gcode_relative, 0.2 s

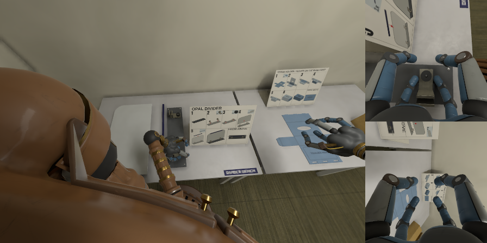R 665 -401 352, 71 41 -57, 71 -41 58, 65, tips 0 -42 179, 42 0 178, 0 42 179, -42 0 179. L 381 168 58, 30 -47 -83, -29 -87 40, 73, tips 0 47 179, 46 0 179, 0 -46 179, -45 0 179. Base. Head 26 57. Camera 96 26 922, 48 24 -84, 44 -90 0

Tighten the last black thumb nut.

T1 G91 G1 X0.0 Y0.0 Z0.0 A0.0 B0.0 C0.0 S64.8
T2 G91 G1 X-0.3 Y-0.2 Z-0.8 A0.0 B0.0 C0.0 S79.8
